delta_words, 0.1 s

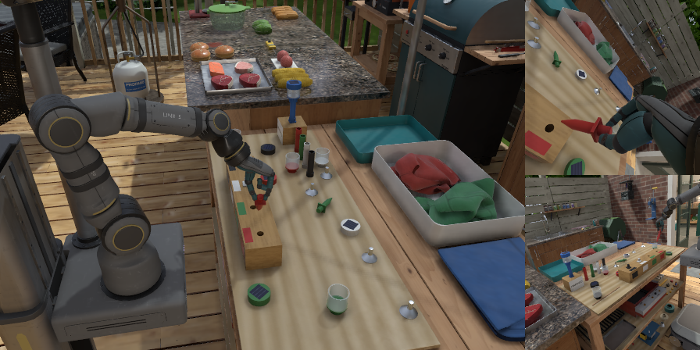R -3 618 844, 0 99 -12, 100 0 2, 5, tips 13 26 104, 14 51 106, 5 38 53. Base. Camera 872, 0 55 84, 100 0 0

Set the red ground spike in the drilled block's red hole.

R left 4 down 49 near 1 tipnear 6 cw 5 close 5t502513496i501489496m500500500 B500500500
